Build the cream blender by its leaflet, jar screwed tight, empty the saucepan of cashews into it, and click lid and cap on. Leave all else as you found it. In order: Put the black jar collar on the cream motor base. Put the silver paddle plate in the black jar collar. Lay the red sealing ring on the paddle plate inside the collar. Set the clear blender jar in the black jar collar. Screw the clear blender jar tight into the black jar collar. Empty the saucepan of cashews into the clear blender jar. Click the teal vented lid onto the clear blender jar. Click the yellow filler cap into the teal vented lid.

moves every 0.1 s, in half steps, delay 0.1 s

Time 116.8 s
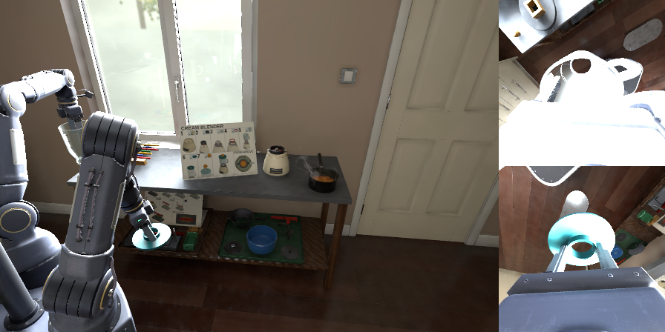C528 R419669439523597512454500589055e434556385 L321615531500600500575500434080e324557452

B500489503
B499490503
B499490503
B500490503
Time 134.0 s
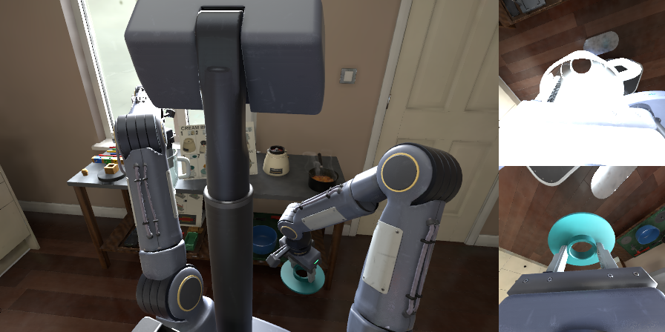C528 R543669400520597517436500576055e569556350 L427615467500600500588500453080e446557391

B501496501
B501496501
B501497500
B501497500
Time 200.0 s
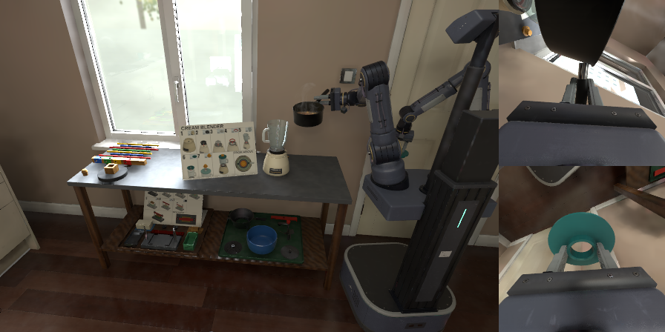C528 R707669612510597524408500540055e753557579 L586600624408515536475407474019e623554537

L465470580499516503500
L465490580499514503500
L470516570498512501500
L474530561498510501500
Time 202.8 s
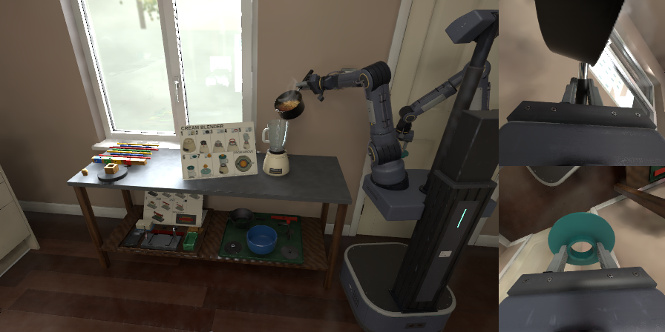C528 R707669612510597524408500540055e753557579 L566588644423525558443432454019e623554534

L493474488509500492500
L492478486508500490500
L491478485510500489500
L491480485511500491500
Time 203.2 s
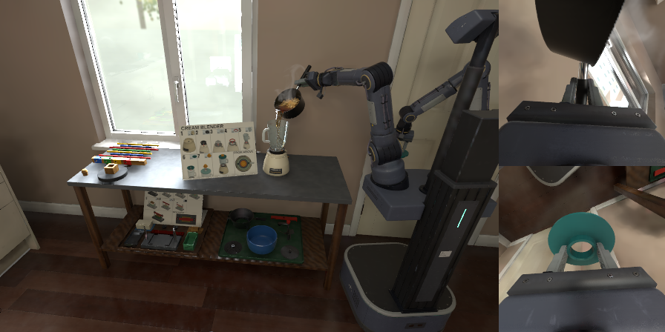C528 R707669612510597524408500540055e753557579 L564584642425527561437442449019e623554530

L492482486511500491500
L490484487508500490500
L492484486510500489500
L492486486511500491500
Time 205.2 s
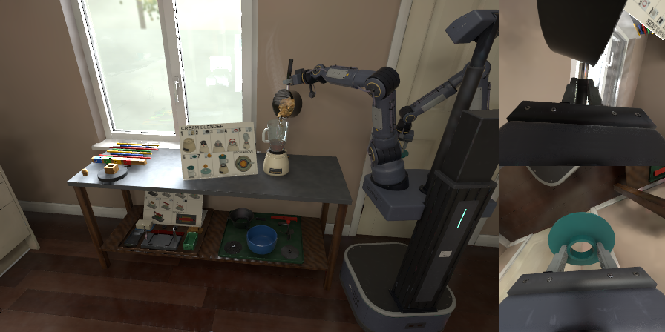C528 R707669612510597524408500540055e753557579 L547579627440531574423504436019e623557516

L477502474516500481500
L478502476516500483500
L478502476515500486500
L481500477513500487500
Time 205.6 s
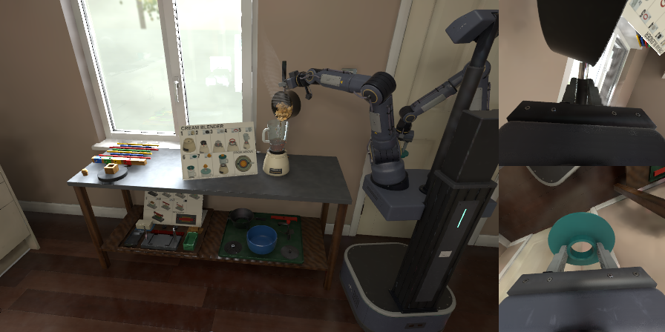C528 R707669612510597524408500540055e753557579 L541580622444530577425521438019e618560511

L484500477512500488500
L485502479512500488500
L486504481512500488500
L484502482512500488500
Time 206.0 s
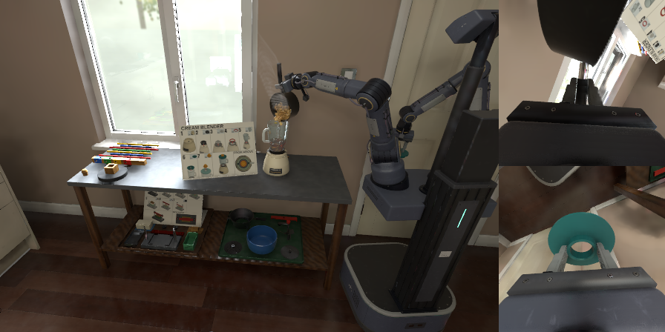C528 R707669612510597524408500540055e753557579 L536582617447528580427534440019e612566505

L484502482512500488500
L486502481512500488500
L486504481512498488500
L486502481513498487500
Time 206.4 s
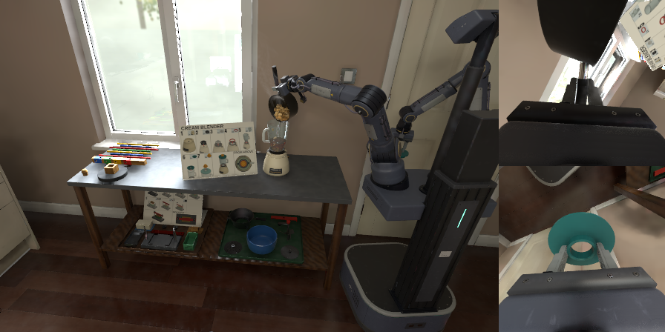C528 R707669612510597524408500540055e753557579 L533583614449527582430542443019e608570502

L486504481512500488500
L486504481512500488500
L485506483512500488500
L485504483512500488500
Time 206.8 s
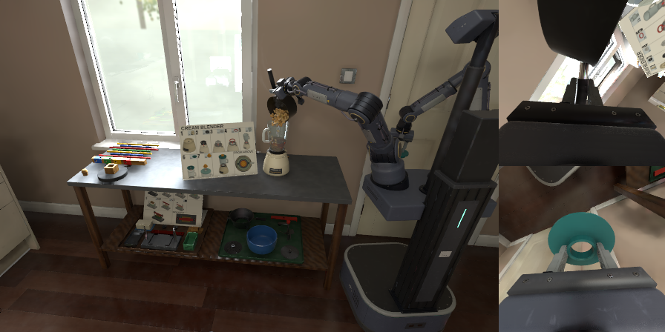C528 R707669612510597524408500540055e753557579 L529585611451525583434552446019e605575498

L486506481512500488500
L486506481512500488500
L487508482512500488500
L487508482512500488500
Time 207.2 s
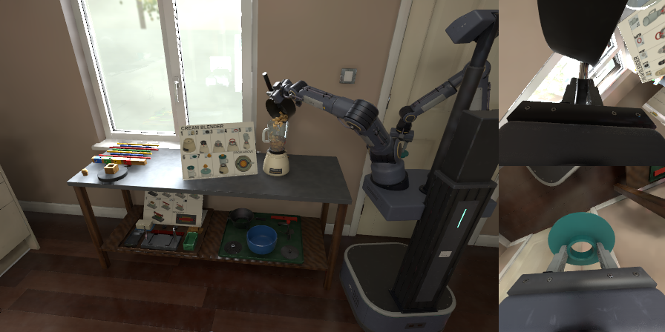C528 R707669612510597524408500540055e753557579 L525587607453522585439562450019e600582494

L489508486510500489500
L494502490
L500498496502500496500
hold
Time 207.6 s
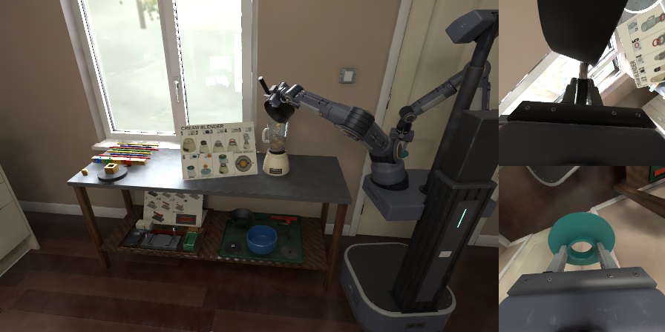C528 R707669612510597524408500540055e753557579 L523589605454521586443568453019e598585493

hold
hold
hold
hold
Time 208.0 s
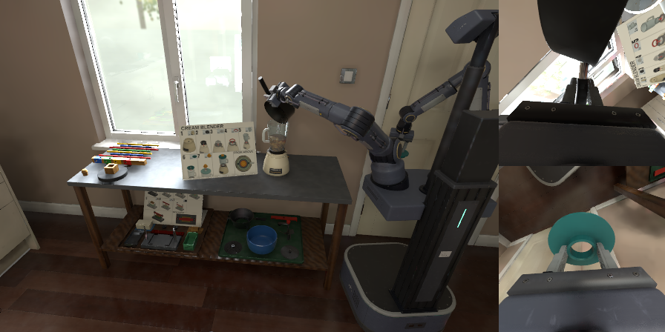C528 R707669612510597524408500540055e753557579 L523589605454521586443568453019e598585493

hold
hold
hold
hold
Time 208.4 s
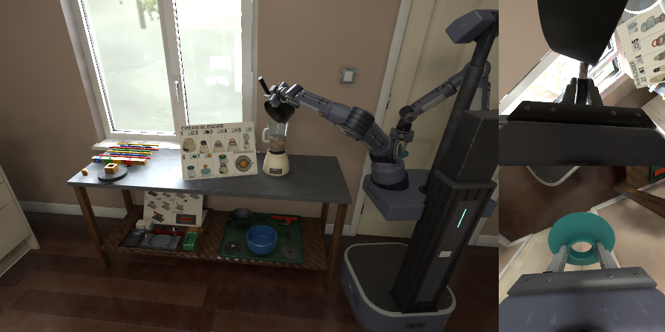C528 R707669612510597524408500540055e753557579 L523589605454521586443568453019e598585493

hold
hold
hold
hold
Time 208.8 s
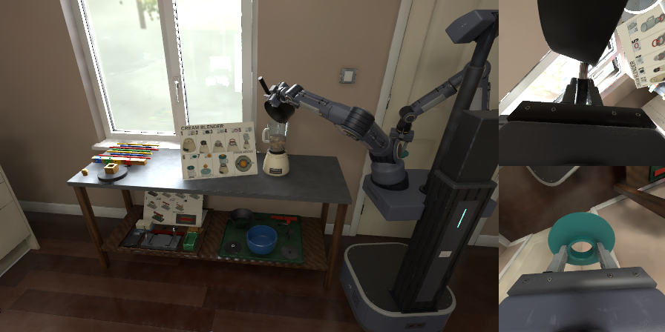C528 R707669612510597524408500540055e753557579 L523589605454521586443568453019e598585493

hold
hold
hold
hold
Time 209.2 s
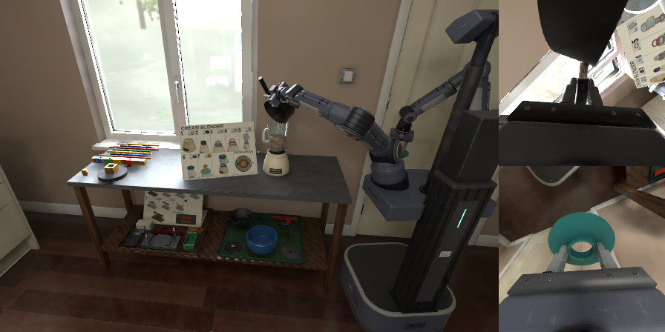C528 R707669612510597524408500540055e753557579 L523589605454521586443568453019e598585493

hold
hold
hold
hold
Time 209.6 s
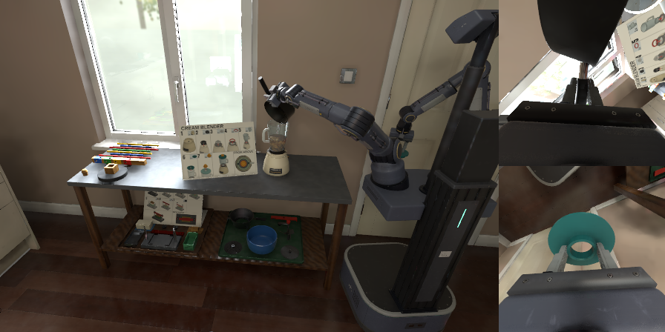C528 R707669612510597524408500540055e753557579 L523589605454521586443568453019e598585493

hold
hold
hold
hold
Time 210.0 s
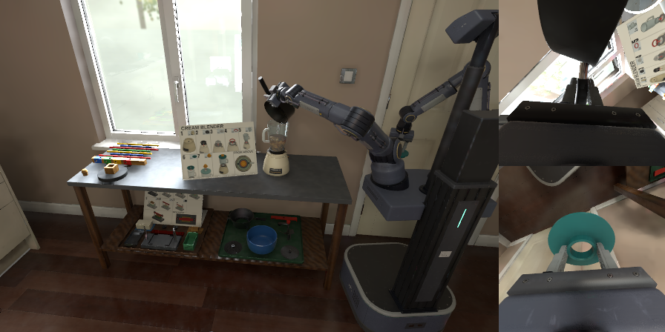C528 R707669612510597524408500540055e753557579 L523589605454521586443568453019e598585493

hold
hold
hold
L521480515491500512500
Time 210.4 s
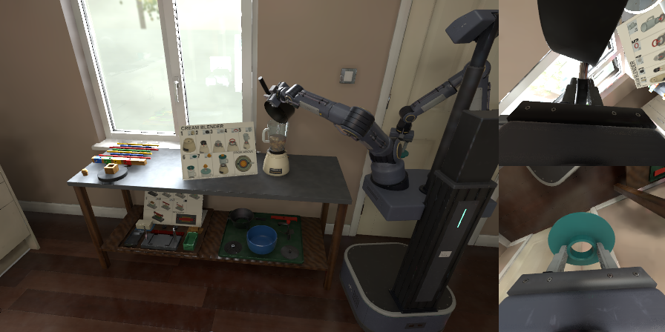C528 R707669612510597524408500540055e753557579 L523589605454521586443568453019e598585493

L541464536478500525500
L564452554468500536500
L573454561464500541500
L577460563462500545500
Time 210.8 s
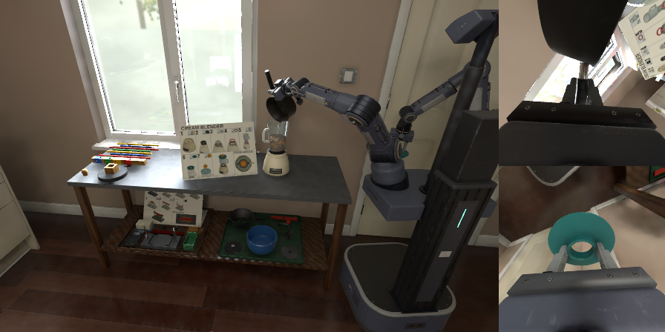C528 R707669612510597524408500540055e753557579 L530584611450525583434551445019e605574499

L575466564462500545500
L574474563459500544500e560448566
L574482563457502545500e539466556
L573486561458502550500e523478549
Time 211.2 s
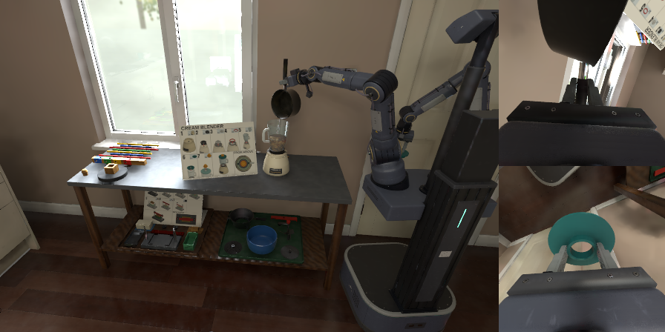C528 R707669612510597524408500540055e752556579 L547577627440532573424503436019e623556518

L565488552461502547500
L543464532475500532500
L520438509490500514500
L511416491494498506500
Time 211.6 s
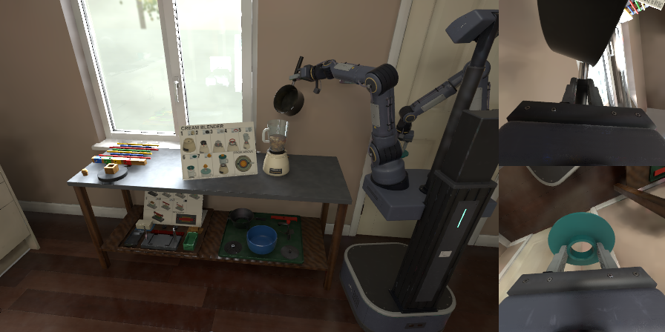C528 R707669612510597524408500540055e752556579 L557575636432531566427469439019e624554523

L517416482491494505500
L532442476491492505500
L542484469491492505500
L552532459488492507500
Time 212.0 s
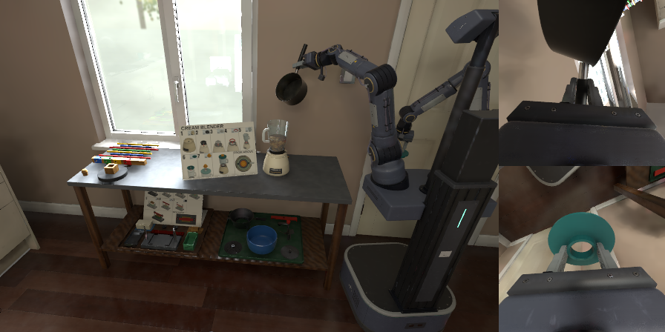C528 R707669612510597524408500540055e752556579 L561561632428533561431463438019e623555521

L558568453483488511500
L557592451479486511500
L553600456477484512500
L546610457475482513500
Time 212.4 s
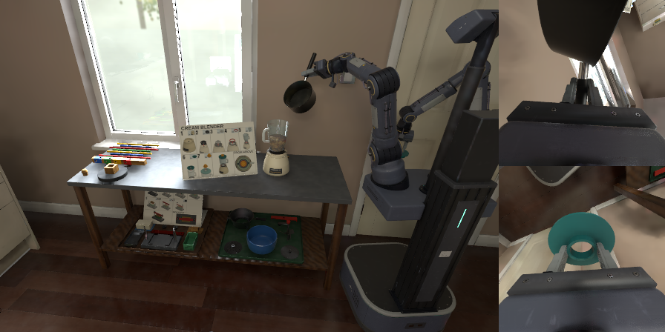C528 R707669612510597524408500540055e752556579 L571572625422535552438452438019e624556516

L544612461473480514500
L541614463471480513500
L538616462469480514500
L535616465469480514500
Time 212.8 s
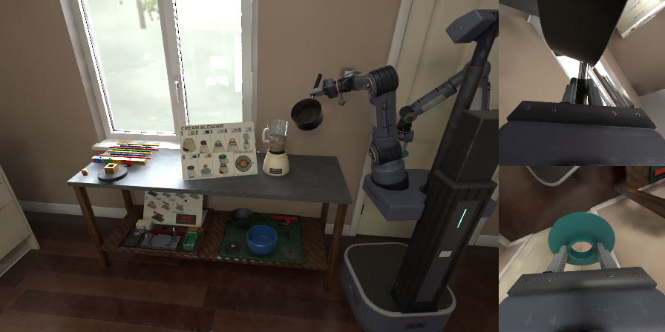C528 R707669612510597524408500540055e752556579 L581598616412534532453434442019e624554525

L533618466471480513500
L532616468472480515500
L530618469470480516500
L529616470470480516500e512522657
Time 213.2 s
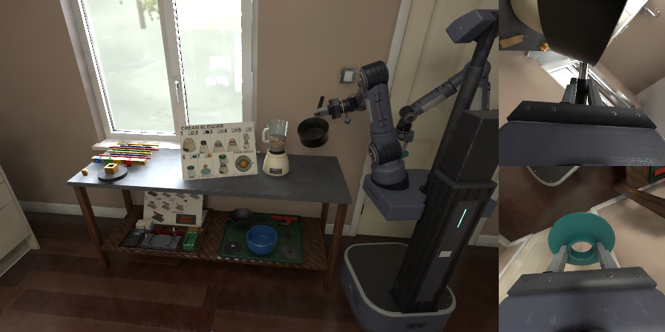C528 R707669612510597524408500540055e752556579 L586619610406530516466421449019e623554542

L525612473473482514500e521538659
L524614474473482514500e525560666
L523616476473482514500
L520620478475484513500
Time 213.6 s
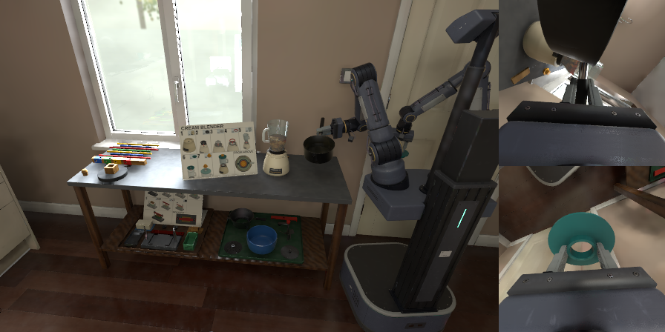C528 R707669612510597524408500540055e752556579 L591643605402522498481410461019e627562575

L519618481477486512500
L516614483479488508500
L515608486483488506500
L510582489487492506500
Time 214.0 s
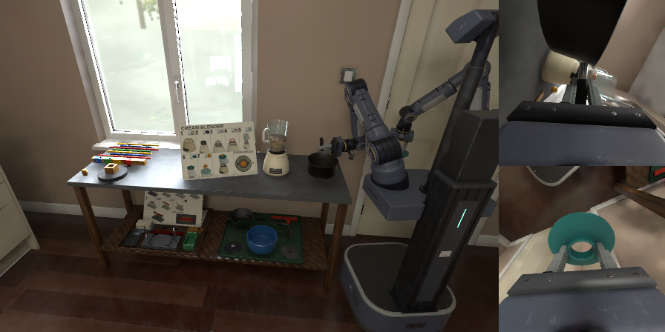C528 R707669612510597524408500540055e752556579 L595671601402511484493403475019e633592608

L505556492490496504500
L502534496
L503524498
L502520499
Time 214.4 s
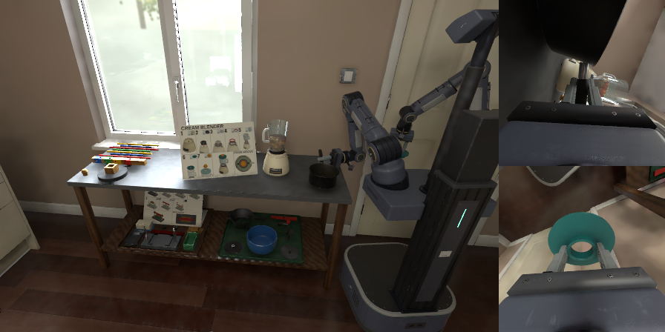C528 R707669612510597524408500540055e752556579 L596682600402508480496402479019e635601613

L501518497e493518507
L501518497
L502516499
L502510499
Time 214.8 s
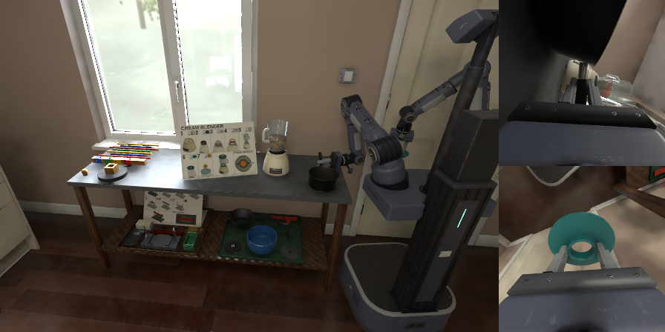C528 R707669612510597524408500540055e752556579 L596686600402509480495402479019e634606615

hold
hold
hold
hold
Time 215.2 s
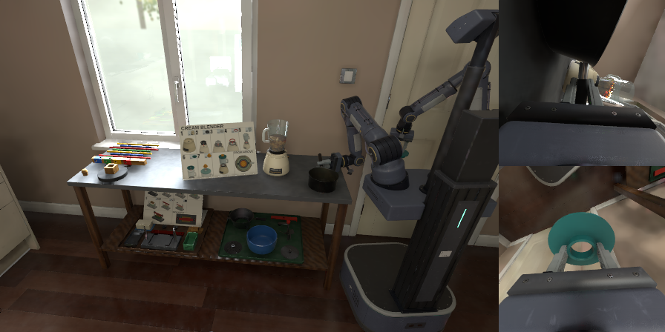C528 R707669612510597524408500540055e752556579 L596688600402508480496402480019e634607615

hold
hold
hold
hold
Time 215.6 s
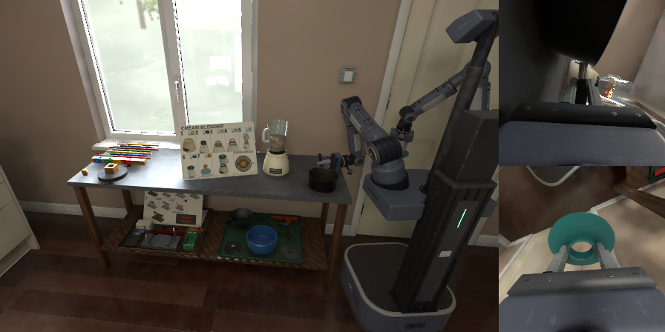C528 R707669612510597524408500540055e752556579 L596688600402508481495402480019e634607615

hold
hold
hold
hold
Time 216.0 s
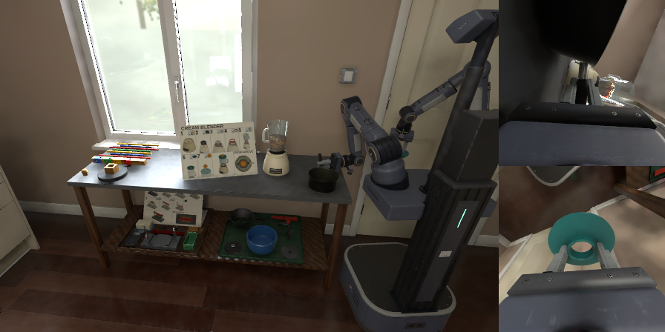C528 R707669612510597524408500540055e752556579 L596688600402508481495402480019e634607615

hold
hold
hold
hold
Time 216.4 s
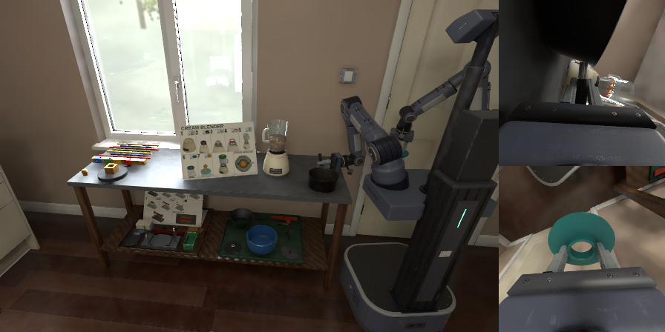C528 R707669612510597524408500540055e752556579 L596688600402508481495402480019e634607615

L502496499498500504500
hold
hold
hold
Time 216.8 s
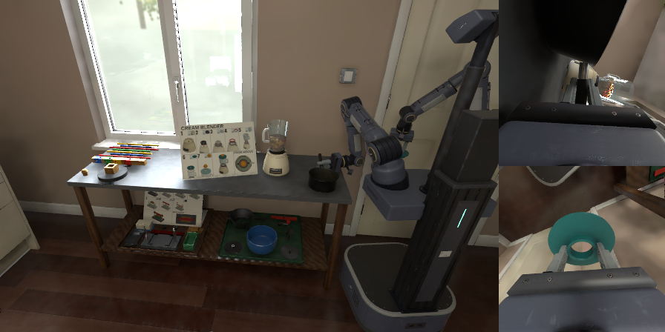C528 R707669612510597524408500540055e752556579 L596688600402507480497402481019e635608616

L502496499498500504500
hold
hold
hold
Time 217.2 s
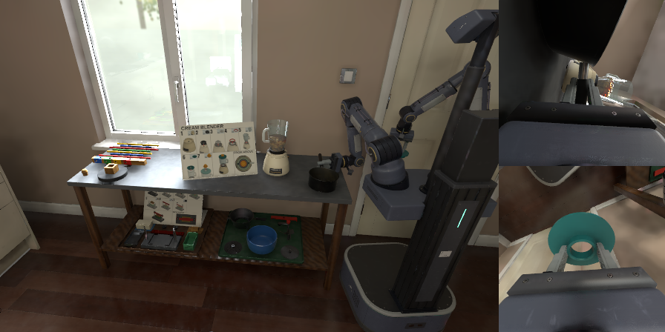C528 R707669612510597524408500540055e752556579 L597688600402506480498402481019e635608616

hold
R503484498500502500500 L501500497501500497527
R505466497500504500500 L502498499500500493500
R507448496500508500500 L513494502502504477500
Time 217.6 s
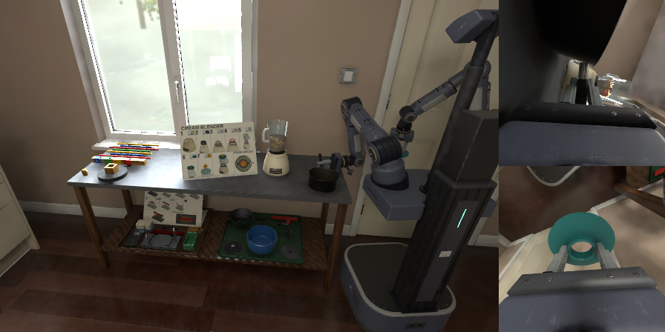C528 R707668612510597523408500540055e753556578 L596688600402507480497402480019e635608616

R507440496500512500500 L527486502500506462500
R505444497500510500500 L543476504496510448500
R502458496500508500500 L554468507493514439500
R503478498 L556466508493514436500
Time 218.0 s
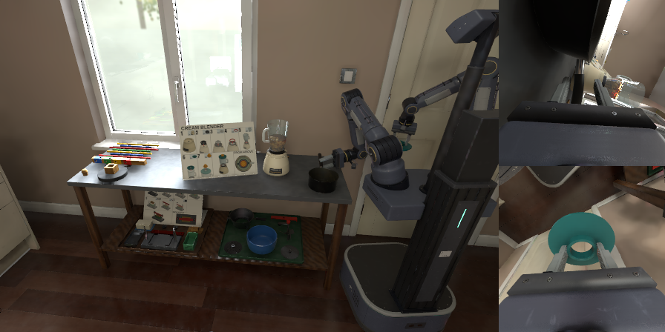C528 R708657611512597523411500546055e759554572 L601685601406530484473406482046e631594609

R502490499 L554466507496512437500
L540464504500508439500
L522464501505504440500
L514464501510500433500
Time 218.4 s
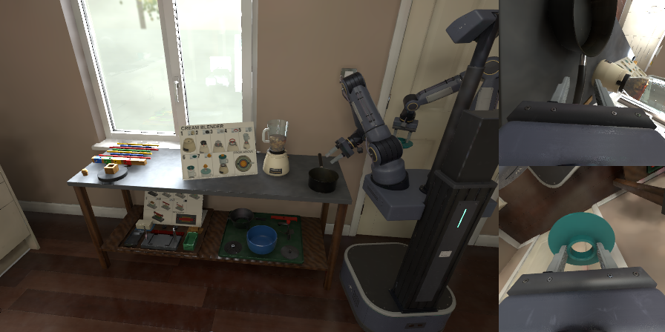C528 R708654611512597522412500548055e760554571 L612678603427567490433426489046e622571586

L516466499512500429500
L517464501513500426500
L518464503512502429500
L515480505511502442500
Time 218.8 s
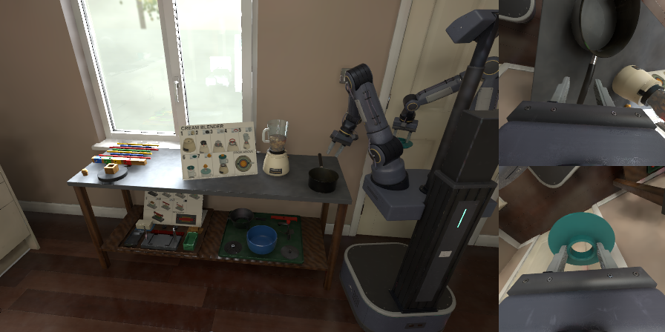C528 R708654611512597522412500548055e760554571 L615671603468595497407467485046e616559554

L512496504509502457500
L508504502504500476500
hold
hold
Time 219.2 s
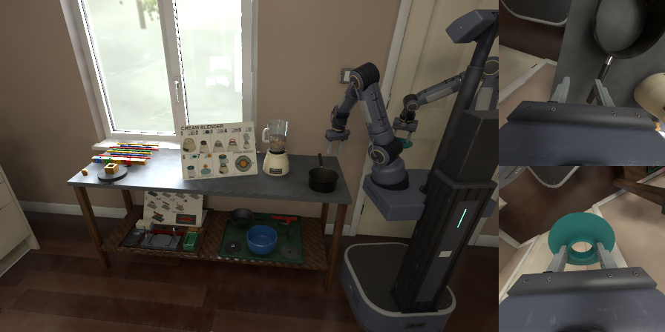C528 R708654611512597522412500548055e760554571 L617669604500600503401500484046e617557545

hold
hold
L501500497
R501500497 L502500496
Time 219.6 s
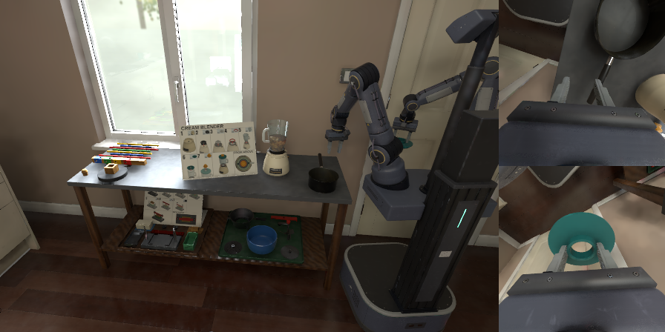C528 R708654611512597522412500548055e760554571 L617669604500600503401500484046e617557545

L502500496
hold
hold
hold
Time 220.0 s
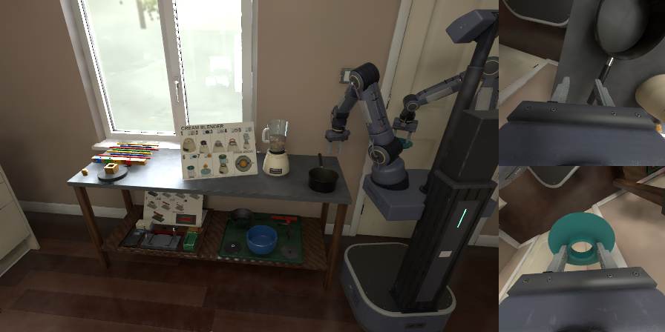C528 R708655611512597522412500548055e760554571 L617670604500600503401500484046e617557545

hold
hold
hold
B500500502
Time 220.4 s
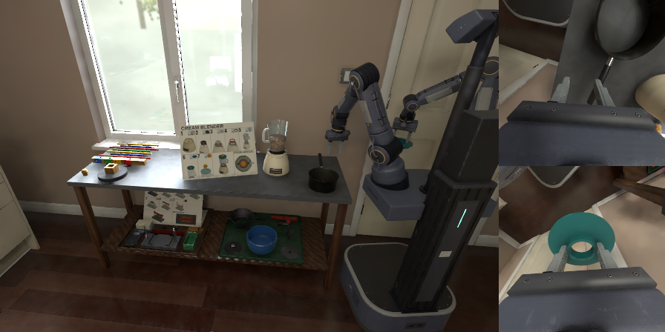C528 R708655611512597522412500548055e760554571 L617670604500600503401500484046e617557545

B500499507
B500498513
B501496519
B501495525
